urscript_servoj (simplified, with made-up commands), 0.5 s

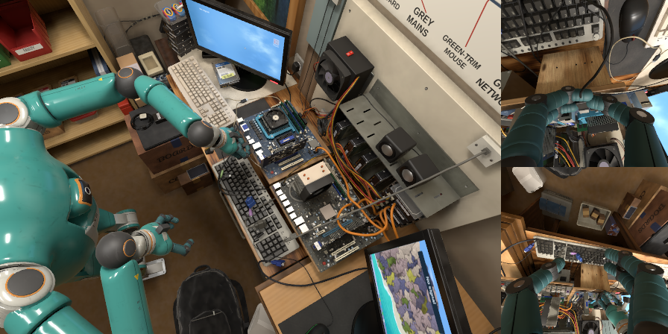R joints 68 73 -16 141 85 -99 -40, 406 -198 1009, 40 18 -90, -44 90 -1, 58, tips 0 -38 146, 12 37 147, -12 37 147. L joints 106 34 -70 76 53 -85 -28, 681 38 956, 58 12 -81, 1 99 15, 0, tips 0 10 130, 12 2 126, -12 -15 134. Torso joints 425. Base. Camera 531 -395 1776, 16 38 -91, 94 -34 2
right: servoj([1.1905, 1.2783, -0.2799, 2.4554, 1.4915, -1.7284, -0.6937])
right: rq_move(138)
right: set_thumb([0.000, -0.038, 0.146])
right: set_index([0.012, 0.037, 0.147])
right: set_middle([-0.012, 0.037, 0.147])
left: servoj([1.8511, 0.5869, -1.2167, 1.3305, 0.9269, -1.4750, -0.4809])
left: rq_move(255)
left: set_thumb([0.000, 0.010, 0.130])
left: set_index([0.012, 0.002, 0.126])
left: set_middle([-0.012, -0.015, 0.134])
set_torso([0.425])
set_base([0.000, 0.000, 0.0000])

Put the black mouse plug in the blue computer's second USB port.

right: servoj([1.1925, 1.2767, -0.2823, 2.4551, 1.4907, -1.7296, -0.6926])
right: rq_move(136)
right: set_middle([-0.012, 0.037, 0.146])
left: servoj([1.8507, 0.5875, -1.2157, 1.3300, 0.9295, -1.4754, -0.4821])
left: rq_move(169)
left: set_thumb([0.000, 0.028, 0.129])
left: set_index([0.012, -0.033, 0.130])
left: set_middle([-0.012, -0.027, 0.130])
set_base([0.000, 0.000, -0.0001])
